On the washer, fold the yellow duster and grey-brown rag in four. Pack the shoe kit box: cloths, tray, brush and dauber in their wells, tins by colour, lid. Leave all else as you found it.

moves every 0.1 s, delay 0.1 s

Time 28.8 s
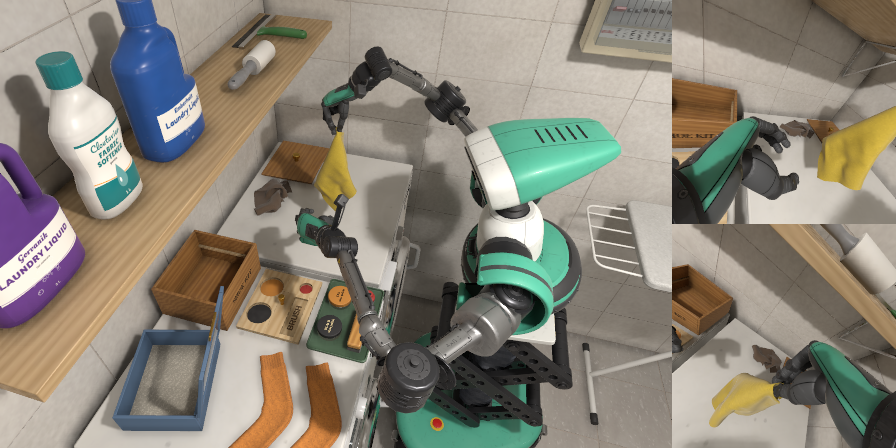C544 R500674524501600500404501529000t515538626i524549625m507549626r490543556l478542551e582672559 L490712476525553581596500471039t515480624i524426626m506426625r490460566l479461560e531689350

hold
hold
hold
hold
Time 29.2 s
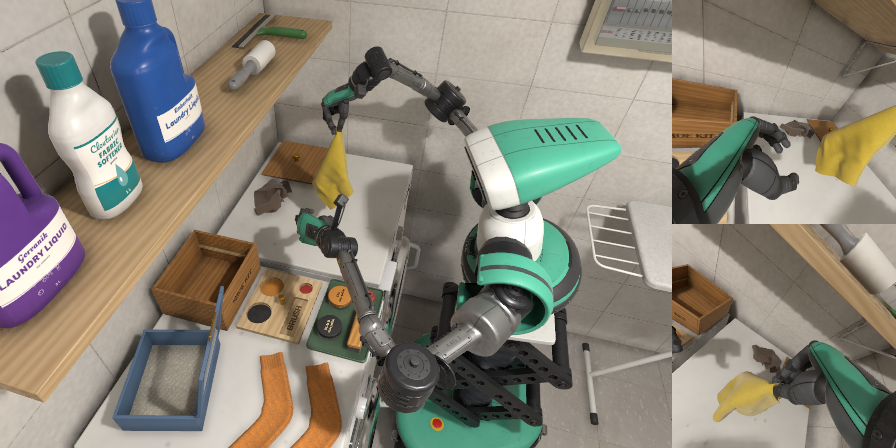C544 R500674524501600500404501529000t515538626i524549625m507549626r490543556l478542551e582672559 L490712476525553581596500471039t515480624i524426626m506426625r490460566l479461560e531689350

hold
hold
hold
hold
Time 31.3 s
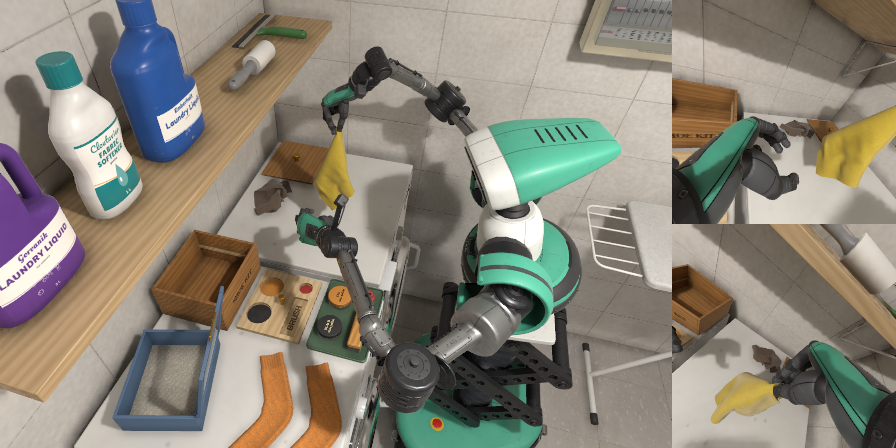C544 R500674524501600500404501529000t515538626i524549625m507549626r490543556l478542551e582672559 L490712476525553581596500471039t515480624i524426626m506426625r490460566l479461560e531689350

hold
hold
hold
hold
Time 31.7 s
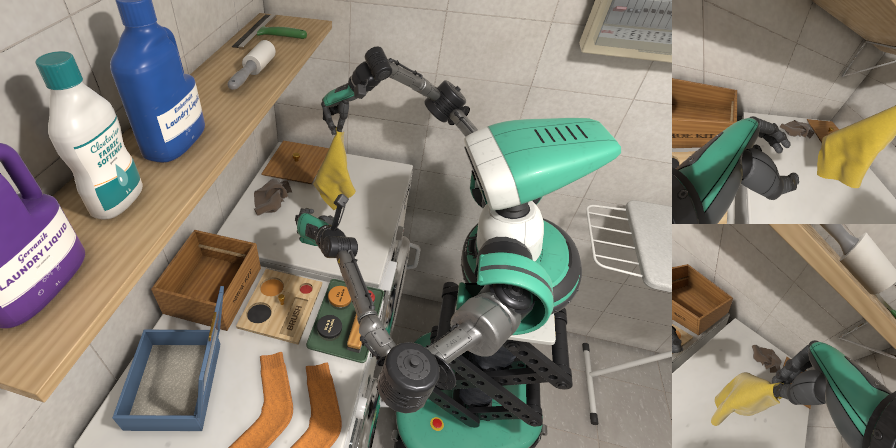C544 R500674524501600500404501529000t515538626i524549625m507549626r490543556l478542551e582672559 L490712476525553581596500471039t515480624i524426626m506426625r490460566l479461560e531689350

hold
hold
hold
hold
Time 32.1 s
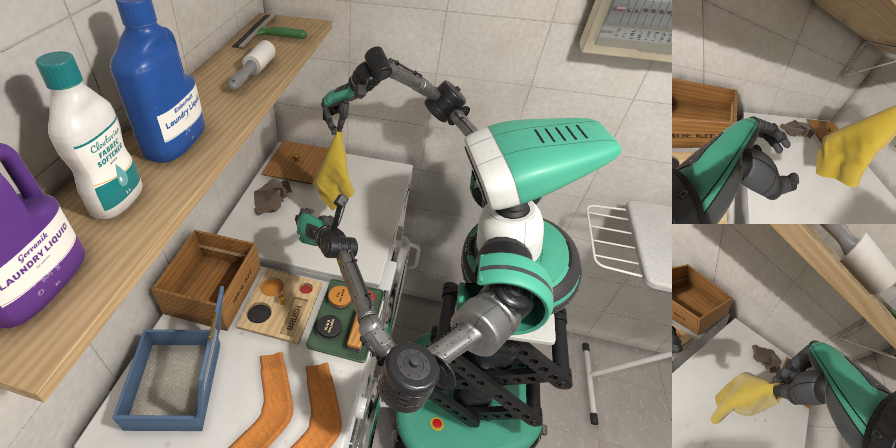C544 R500674524501600500404501529000t515538626i524549625m507549626r490543556l478542551e582672559 L490712476525553581596500471039t515480624i524426626m506426625r490460566l479461560e531689350

hold
hold
hold
hold
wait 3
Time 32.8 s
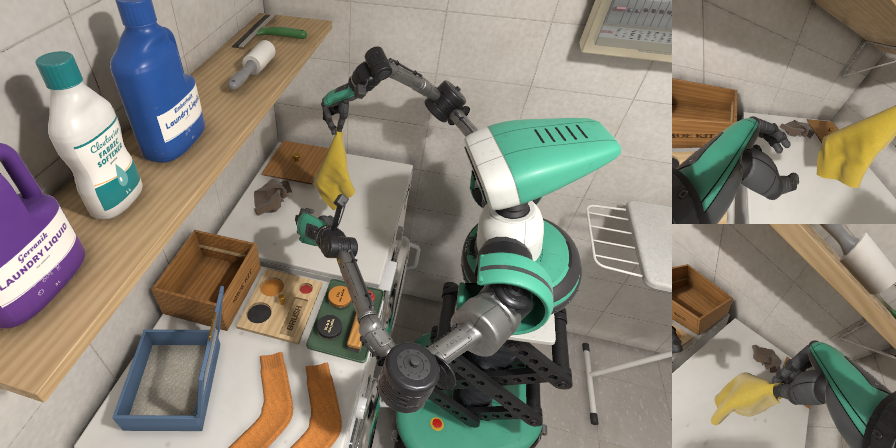C544 R500674524501600500404501529000t515538626i524549625m507549626r490543556l478542551e582672559 L490712476525553581596500471039t515480624i524426626m506426625r490460566l479461560e531689350

hold
hold
hold
hold
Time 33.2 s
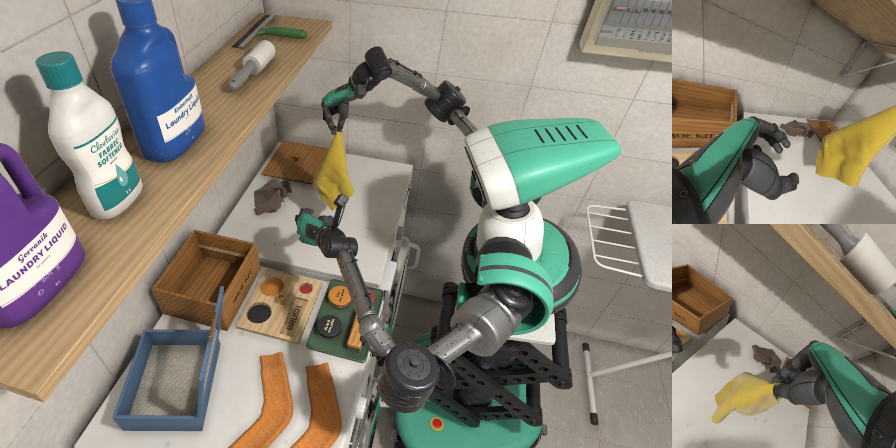C544 R500674524501600500404501529000t515538626i524549625m507549626r490543556l478542551e582672559 L490712476525553581596500471039t515480624i524426626m506426625r490460566l479461560e531689350

hold
hold
hold
hold
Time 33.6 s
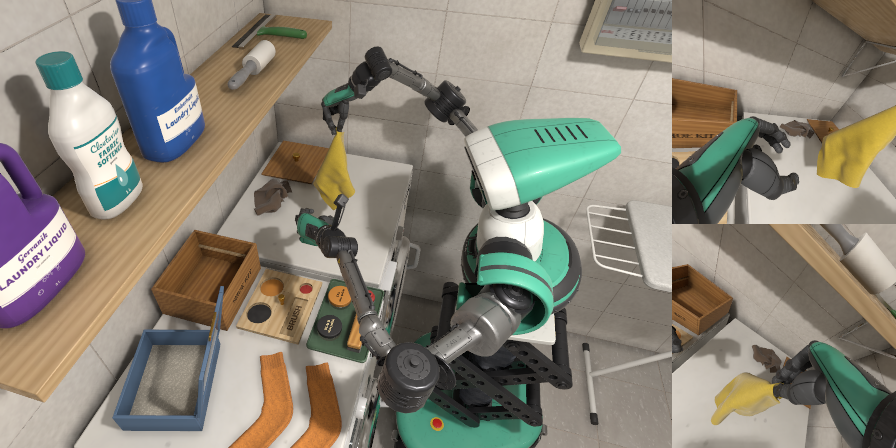C544 R500674524501600500404501529000t515538626i524549625m507549626r490543556l478542551e582672559 L490712476525553581596500471039t515480624i524426626m506426625r490460566l479461560e531689350

hold
hold
hold
hold
hold
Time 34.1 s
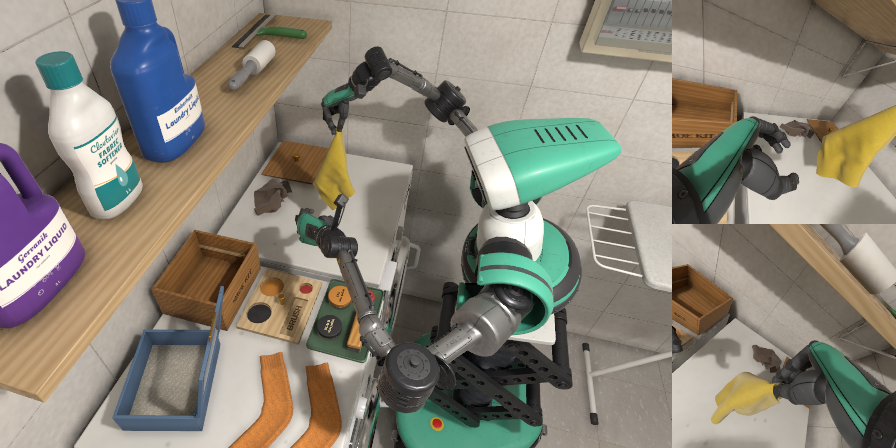C544 R500674524501600500404501529000t515538626i524549625m507549626r490543556l478542551e582672559 L490712476525553581596500471039t515480624i524426626m506426625r490460566l479461560e531689350

hold
hold
hold
hold
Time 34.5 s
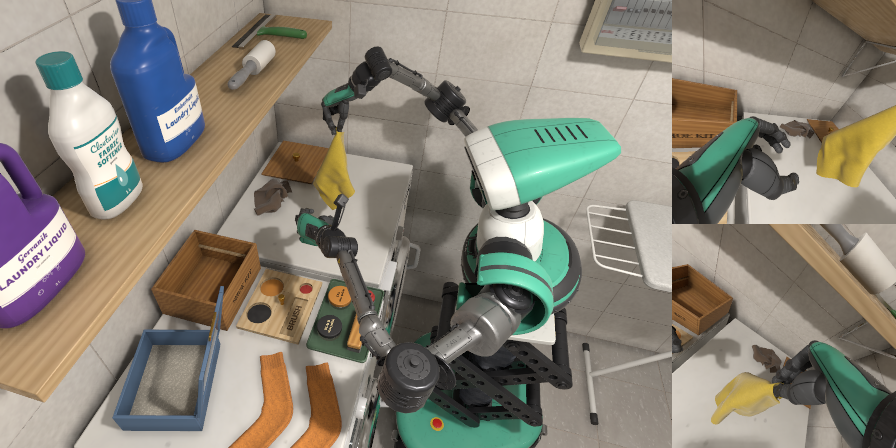C544 R500674524501600500404501529000t515538626i524549625m507549626r490543556l478542551e582672559 L490712476525553581596500471039t515480624i524426626m506426625r490460566l479461560e531689350

hold
hold
hold
hold
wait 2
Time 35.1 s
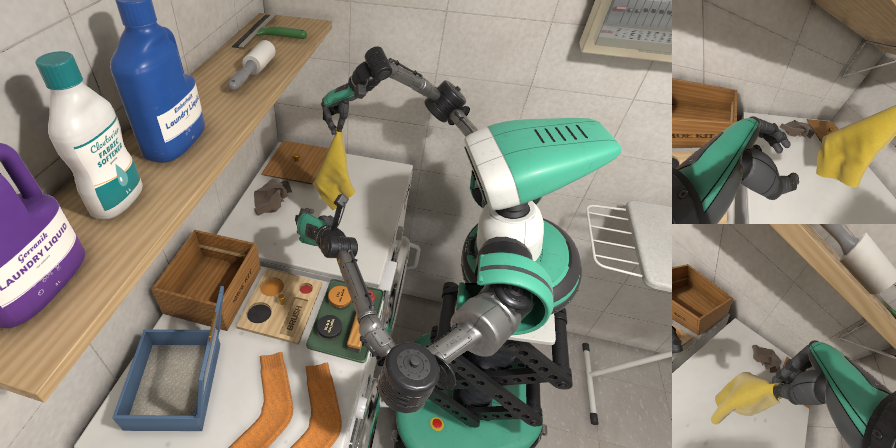C544 R500674524501600500404501529000t515538626i524549625m507549626r490543556l478542551e582672559 L490712476525553581596500471039t515480624i524426626m506426625r490460566l479461560e531689350

hold
R501500501500504500500 L507501501501496500500
R501500501500510500500 L515503503501491500500
R502499502500518500500 L528505507501483500500
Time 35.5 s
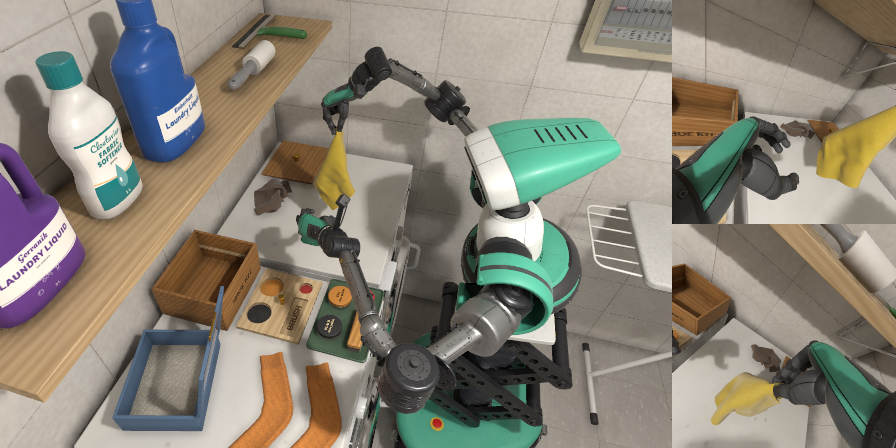C544 R500674525501600500405501533000t515538626i524549625m507549626r490543556l478542551e582672559 L491712476522552582597500474039t515480624i524426626m506426625r490460566l479461560e531690349

R502499502500524500500 L536505509501478500500e491506511
R502499503500529500500e497482488 L538503510502476500500e485503520
R502500503500532500500e501473485 L534502509503478500500e481501528
R502499503500533500500e503466481 L524501507502484501500
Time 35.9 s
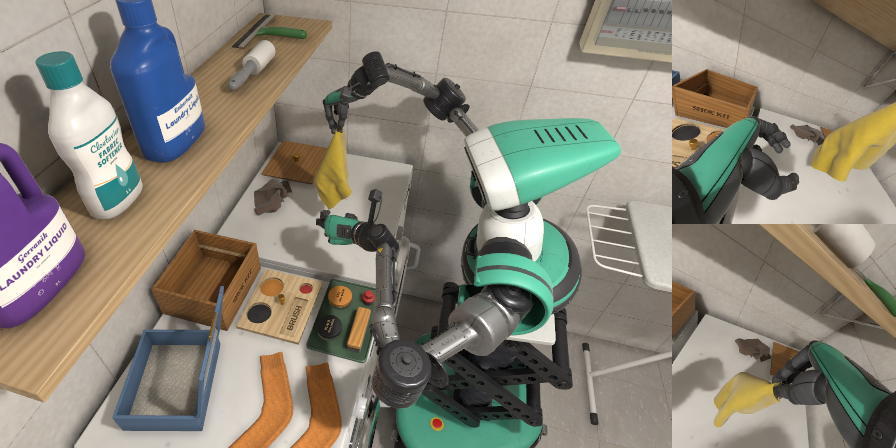C544 R501674525500600499422501562000t515538626i524549625m507549626r490543556l478542551e580668556 L504714480498551586600500503039t515480624i524426626m506426625r490460566l479461560e529692353

R502500503500533500500e501468478 L515502504501491500500
R501499503500533500500e500469474 L506501501500496500500
R501499503500534500500e498471471
R502499503500534499500e496474469
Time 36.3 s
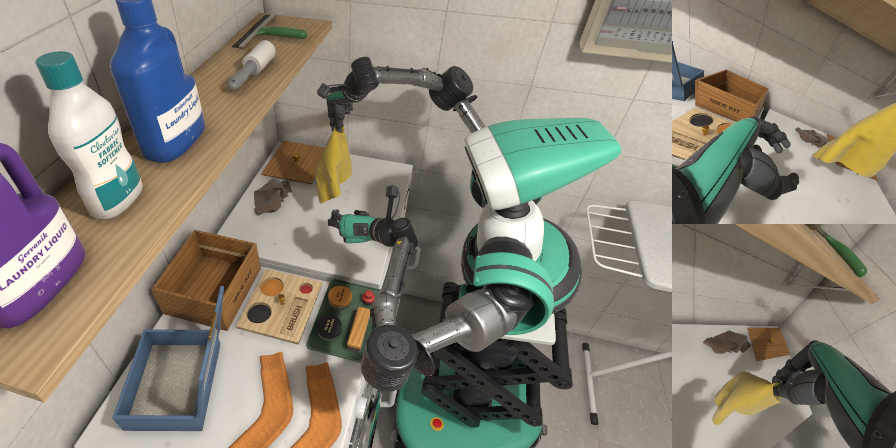C544 R501674527500600499458501591000t515538626i524549625m507549627r490543556l478542551e581656548 L509714481487550586599500515039t515480624i524426626m506426625r490460566l479461560e524692360

R502499503500533500500e494477468
R502500503500532500500e494481466
R502500503500529500500e495483465
R501499503500522499500e496487470
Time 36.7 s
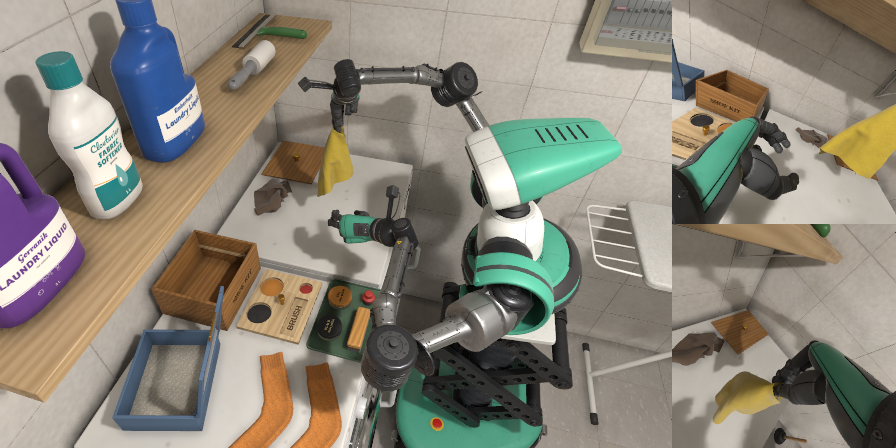C544 R502674528500600499503501600000t515538626i524549625m507549627r490543556l478542551e579646535 L509714481487550586599500515039t515480624i524426626m506426625r490460566l479461560e524692360

R501499502500514500500e497490479
R501499501501507500500
hold
hold
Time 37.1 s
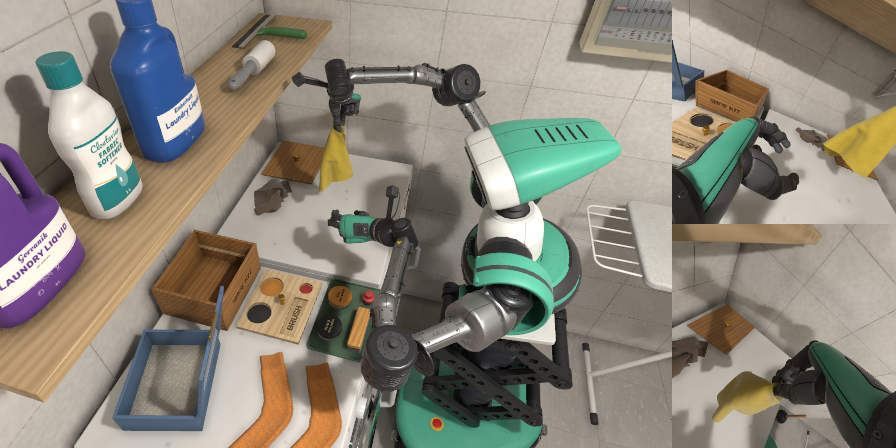C544 R503674529500600500521500598000t515538626i524549625m507549627r490543556l478542551e578642526 L509714481487550586599500515039t515480624i524426626m506426625r490460566l479461560e524692360

hold
hold
hold
hold
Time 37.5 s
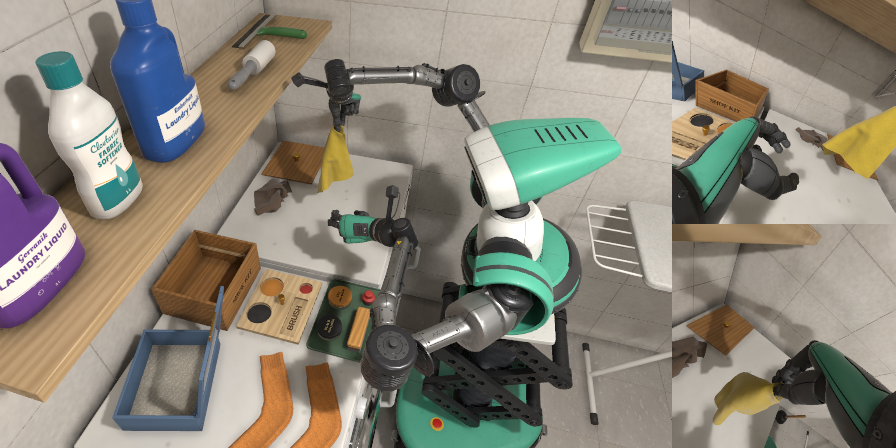C544 R502674529500600500521500598000t515538626i524549625m507549627r490543556l478542551e578642526 L509714481487550586599500515039t515480624i524426626m506426625r490460566l479461560e524692360

hold
hold
hold
hold
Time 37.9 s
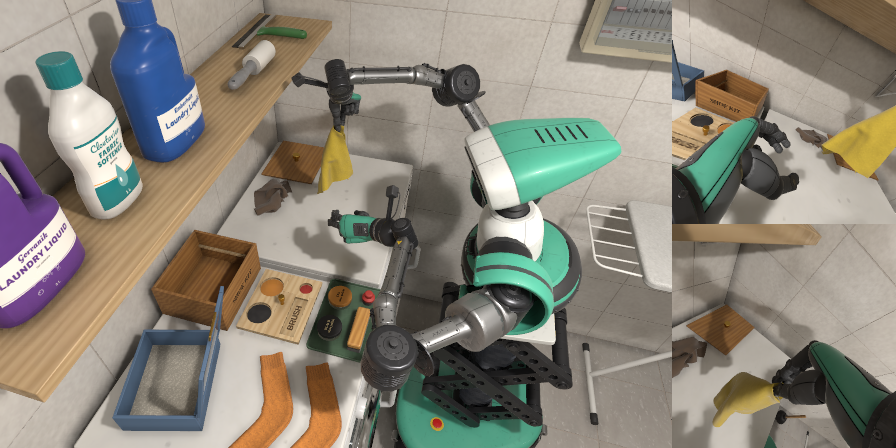C544 R502674529500600500521500598000t515538626i524549625m507549627r490543556l478542551e578642526 L509714481487550586599500515039t515480624i524426626m506426625r490460566l479461560e524692360

hold
hold
hold
hold
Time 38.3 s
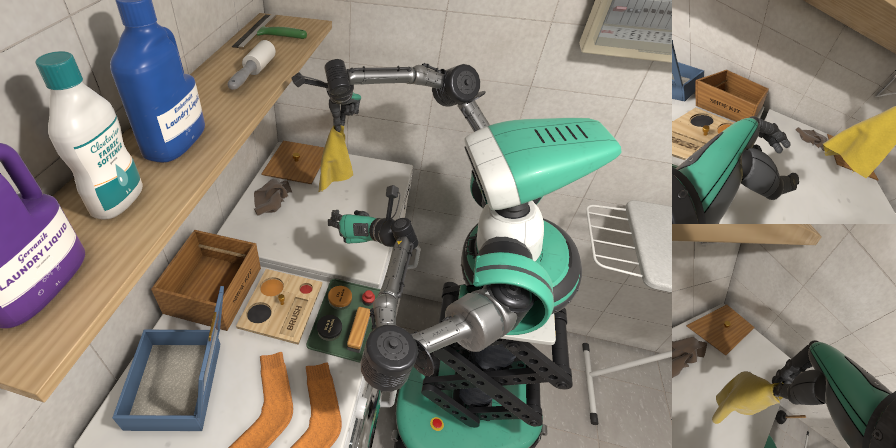C544 R502674529500600500520500598000t515538626i524549625m507549627r490543556l478542551e578642526 L509714481487550586599500515039t515480624i524426626m506426625r490460566l479461560e524692360

hold
hold
hold
hold
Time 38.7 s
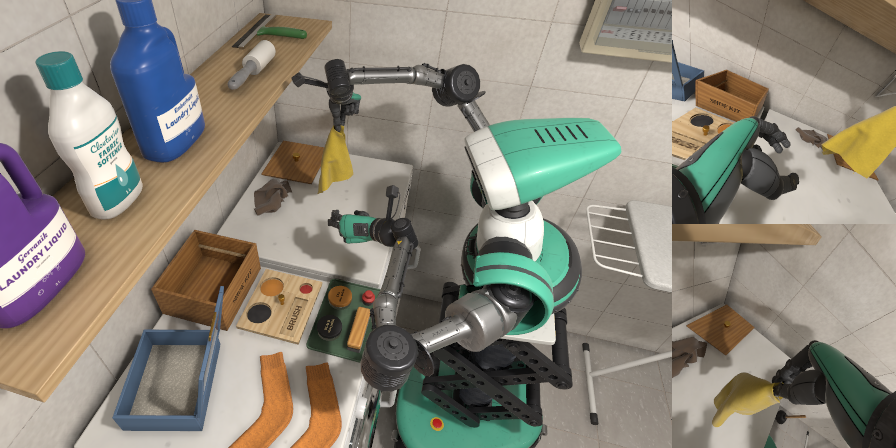C544 R502674529500600500520500598000t515538626i524549625m507549627r490543556l478542551e578642526 L509714481487550586599500515039t515480624i524426626m506426625r490460566l479461560e524692360

hold
hold
hold
hold
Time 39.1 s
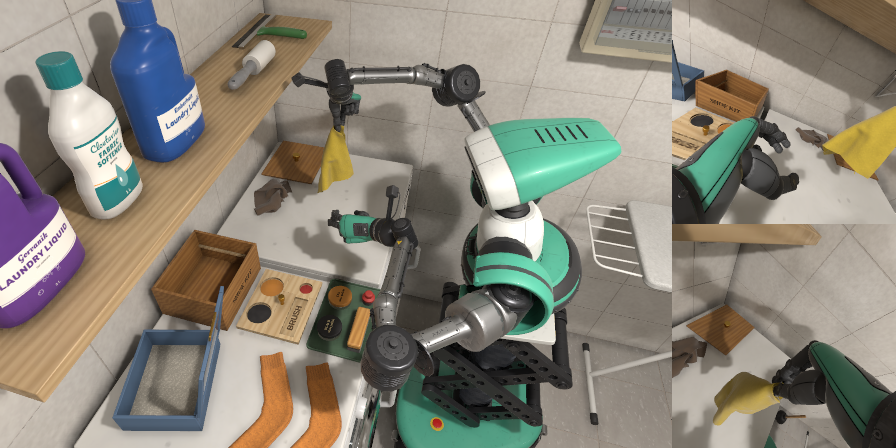C544 R502674529500600500520500598000t515538626i524549625m507549627r490543556l478542551e578642526 L509714481487550586599500515039t515480624i524426626m506426625r490460566l479461560e524692360

hold
hold
hold
hold
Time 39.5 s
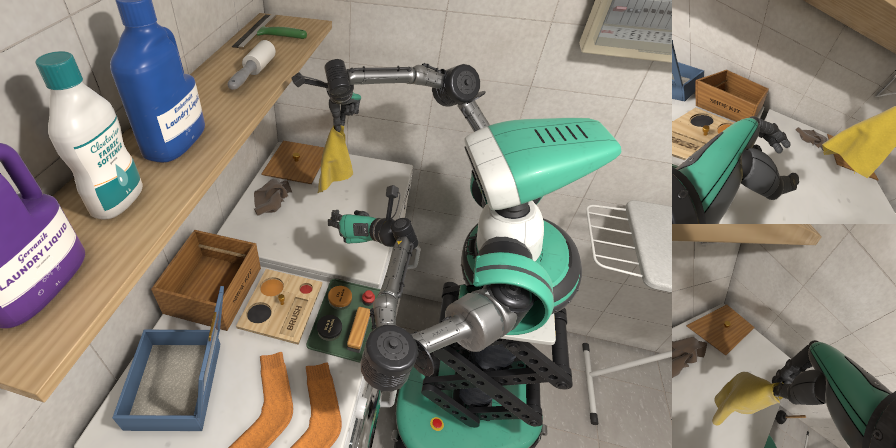C544 R502674529500600500520500598000t515538626i524549625m507549627r490543556l478542551e578642526 L509714481487550586599500515039t515480624i524426626m506426625r490460566l479461560e524692360

hold
hold
hold
hold
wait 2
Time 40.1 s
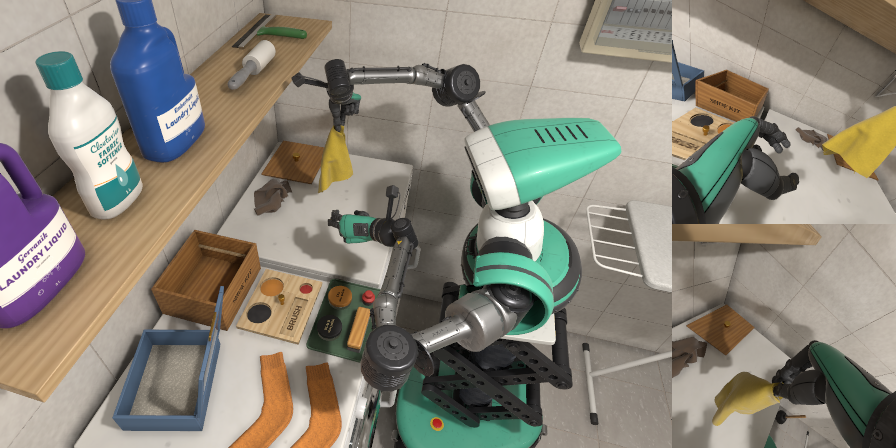C544 R502674529500600500520500598000t515538626i524549625m507549627r490543556l478542551e578642526 L509714481487550586599500515039t515480624i524426626m506426625r490460566l479461560e524692360

hold
hold
hold
hold
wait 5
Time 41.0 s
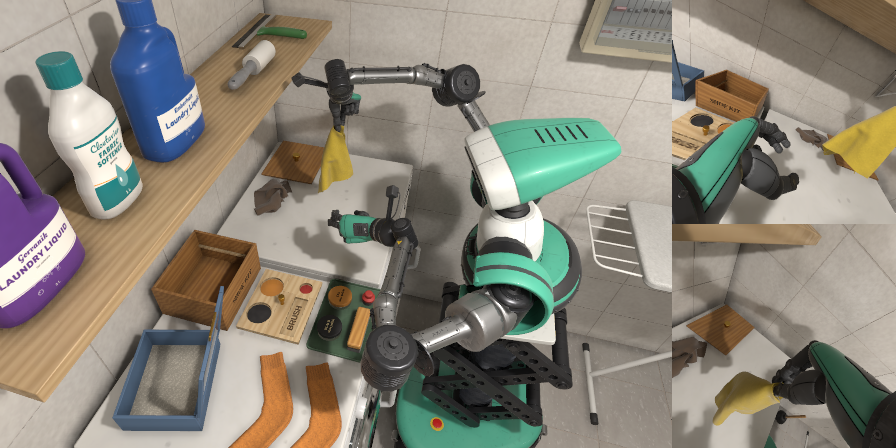C544 R502674529500600500520500598000t515538626i524549625m507549627r490543556l478542551e578642526 L509714481487550586599500515039t515480624i524426626m506426625r490460566l479461560e524692360

hold
hold
hold
hold
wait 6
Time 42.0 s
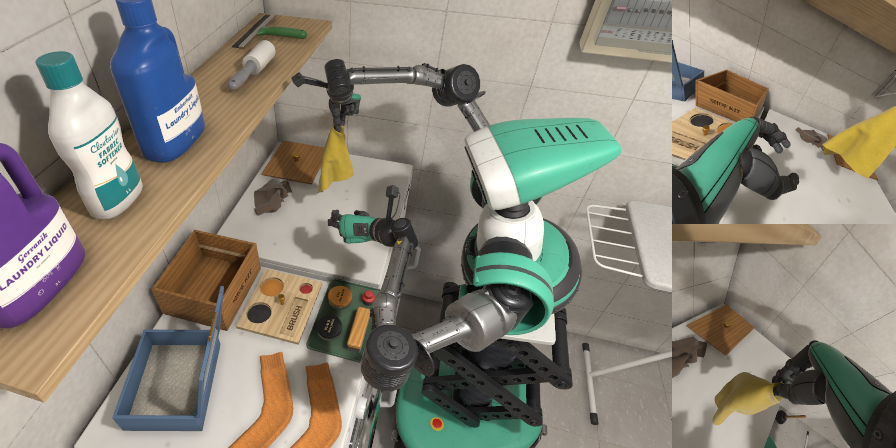C544 R502674529500600500520500598000t515538626i524550625m507549627r490543556l478542551e578642526 L509714481487550586599500515039t515480624i524426626m506426625r490460566l479461560e524692360

hold
hold
hold
hold
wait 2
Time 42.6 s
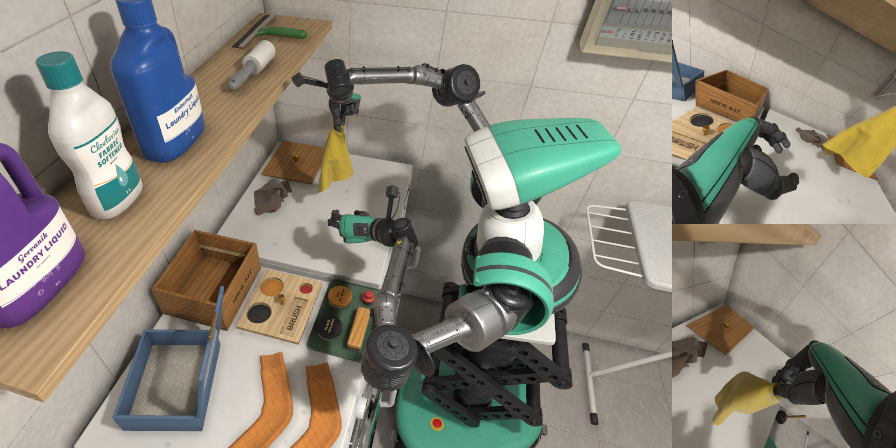C544 R502674529500600500520500598000t515538626i524550625m507549627r490543556l478542551e578642526 L509714481487550586599500515039t515480624i524426626m506426625r490460566l479461560e524692360

hold
hold
hold
hold
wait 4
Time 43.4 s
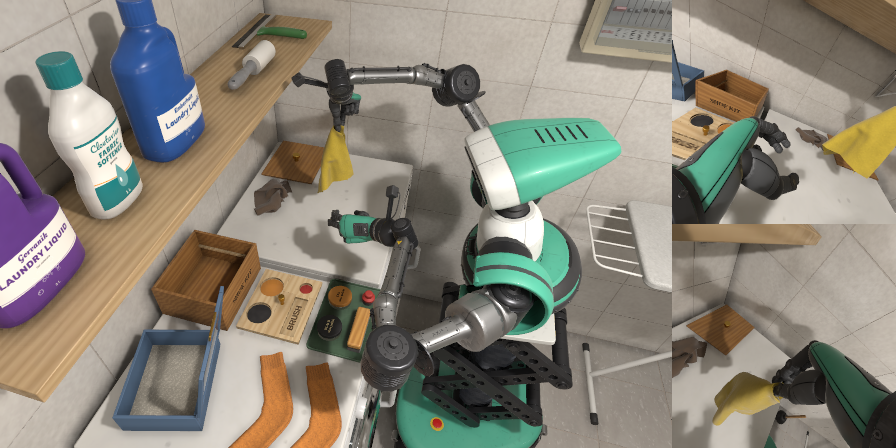C544 R502674529500600500520500598000t515538626i524550625m507549627r490543556l478542551e578642526 L509714481487550586599500515039t515480624i524426626m506426625r490460566l479461560e524692360

hold
hold
hold
hold
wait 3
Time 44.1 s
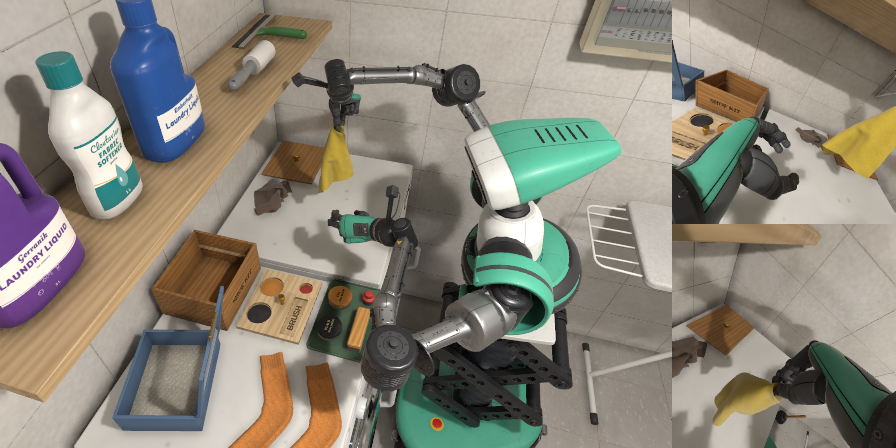C544 R502674529500600500520500598000t515538626i524550625m507549627r490543556l478542551e578642526 L509714481487550586599500515039t515480624i524426626m506426625r490460566l479461560e524692360

hold
hold
hold
hold
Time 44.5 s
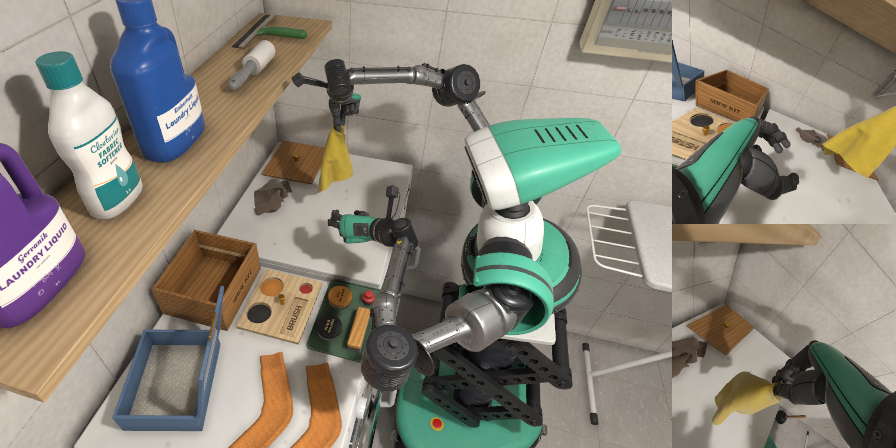C544 R502674529500600500520500598000t515538626i524550625m507549627r490543556l478542551e578642526 L509714481487550586599500515039t515480624i524426626m506426625r490460566l479461560e524692360

hold
hold
hold
hold
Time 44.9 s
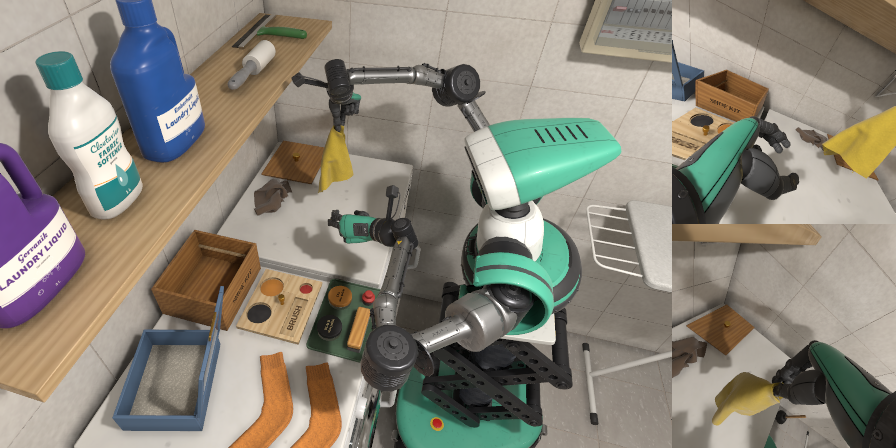C544 R502674529500600500520500598000t515538626i524550625m507549627r490543556l478542551e578642526 L509714481487550586599500515039t515480624i524426626m506426625r490460566l479461560e524692360

hold
hold
hold
hold
hold
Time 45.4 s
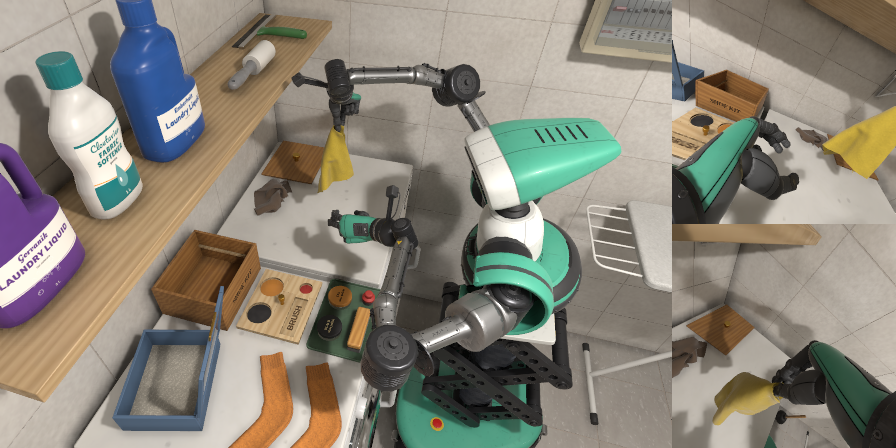C544 R502674529500600500520500598000t515538626i524550626m507549627r490543556l478542551e578642526 L509714481487550586599500515039t515480624i524426626m506426625r490460566l479461560e524692360

hold
hold
hold
hold
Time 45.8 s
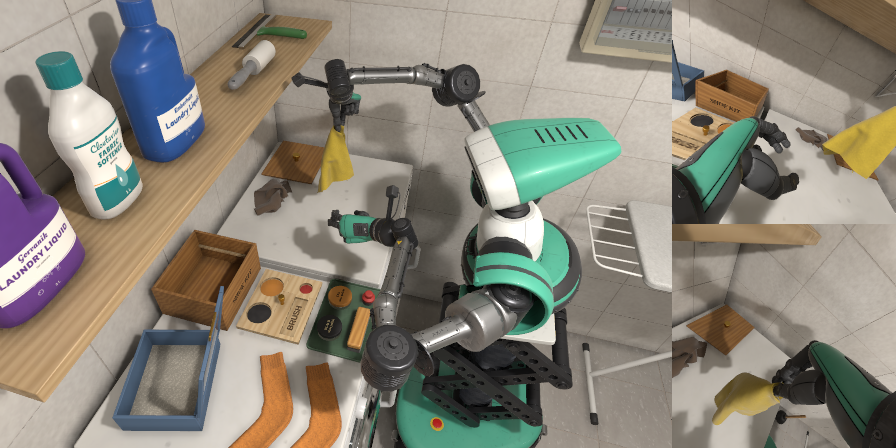C544 R502674529500600500520500598000t515538626i524550626m507549627r490543556l478542551e578642526 L509714481487550586599500515039t515480624i524426626m506426625r490460566l479461560e524692360

hold
hold
hold
hold
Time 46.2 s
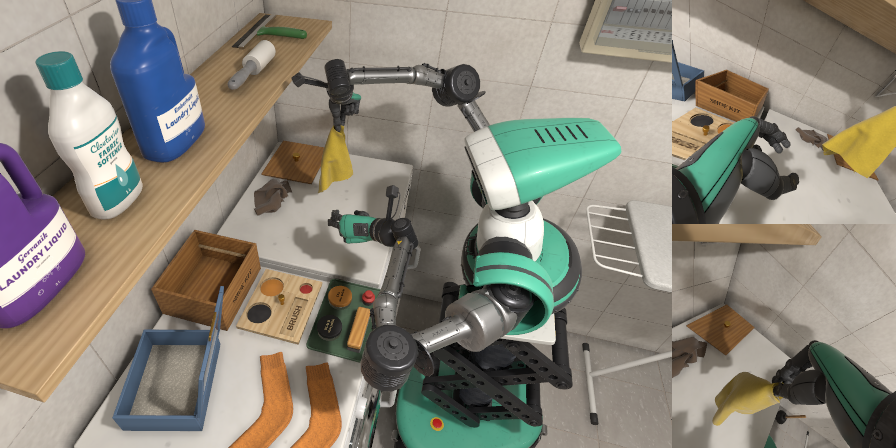C544 R502674529500600500520500598000t515538626i524550626m507549627r490543556l478542551e578642526 L509714481487550586599500515039t515480624i524426626m506426625r490460566l479461560e524692360

hold
hold
hold
hold
hold
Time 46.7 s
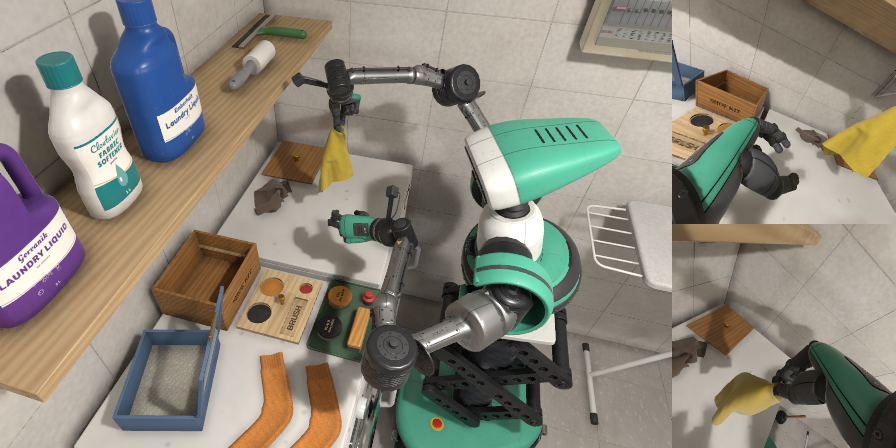C544 R502674529500600500520500598000t515538626i524550626m507549627r490543556l478542551e578642526 L509714481487550586599500515039t515480624i524426626m506426625r490460566l479461560e524692360

hold
hold
hold
hold
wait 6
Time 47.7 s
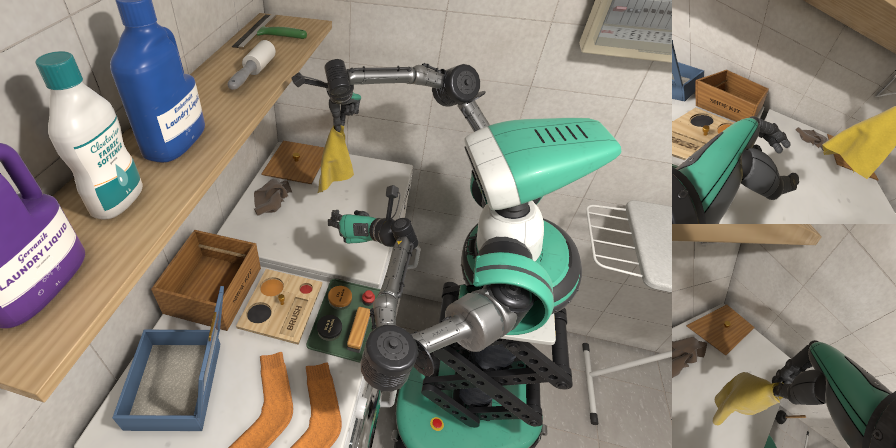C544 R502674529500600500520500598000t515538626i524550626m507549627r490543556l478542551e578642526 L509714481487550586599500515039t515480624i524426626m506426625r490460566l479461560e524692360

hold
hold
hold
hold
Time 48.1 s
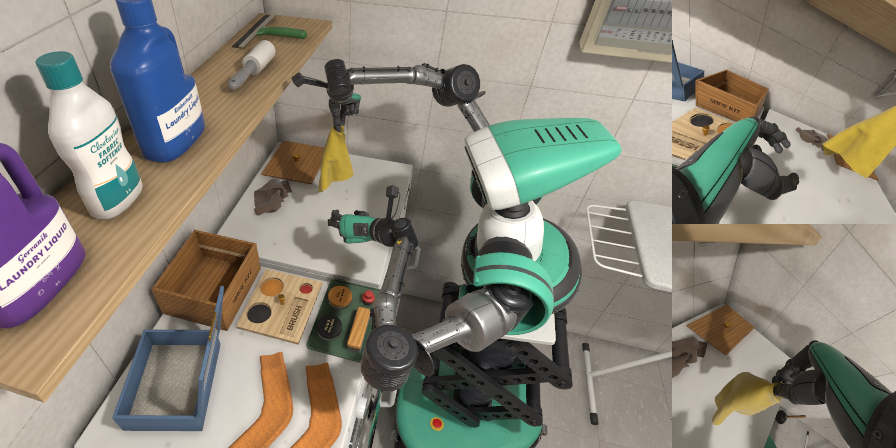C544 R502674529500600500520500598000t515538626i524550626m507549627r490543556l478542551e578642526 L509714481487550586599500515039t515480624i524426626m506426625r490460566l479461560e524692360

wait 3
R500500499499501500500
R501500498498503501500 L501499499499497500500
R501500496496506502500e500498496 L502498497498494499500
R502500493492512503500e500497492 L503496495497488498500
R502500490489517504500e500497490 L504494493496484498500
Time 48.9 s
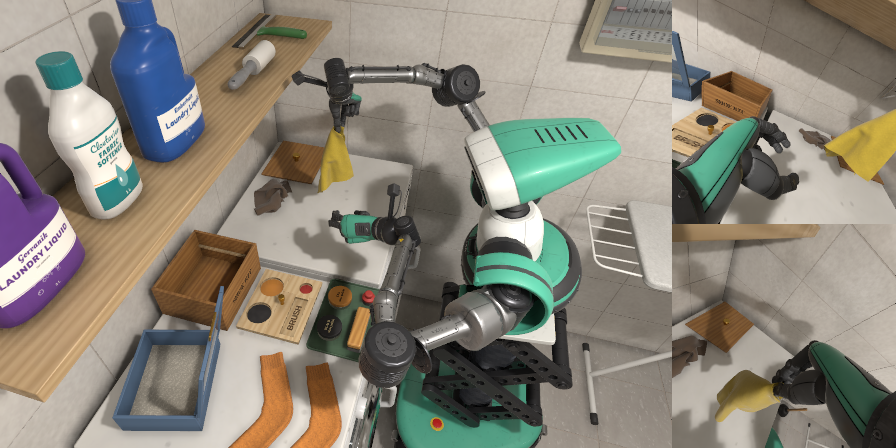C544 R502674528498600496526504596000t515538626i524550626m507549627r490543556l478542551e578642526 L509714480483551584598500520039t515480624i524426626m506426625r490460566l479461560e523691362

R503501488487520506500e500497493 L506493491495480498500
R503502487486522507500e502498498 L506493491494479498500
R502502486486523507500 L506494492494480498500
R501501485487524508500e500503509 L504494494495483498500
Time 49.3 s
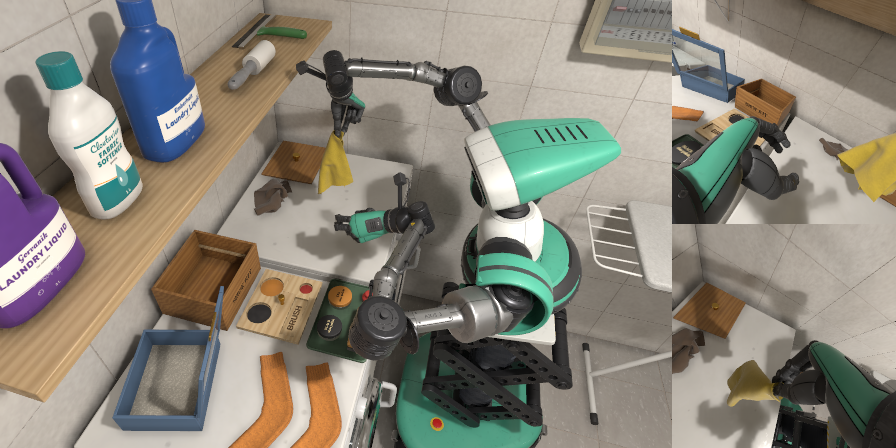C544 R503675522486597481551523583000t515538626i524550626m507549627r490543556l478542551e578641523 L510712476463557573589499545039t515480624i524426626m506426625r490460566l479461560e519686373

R499501483489524508500e500505513 L503496496496488498500
R498501483491524508500e501505513 L501498497498493499500
R498501484492523508500e503501509 L501499498499497500500
R498501485493520507500 L500500499
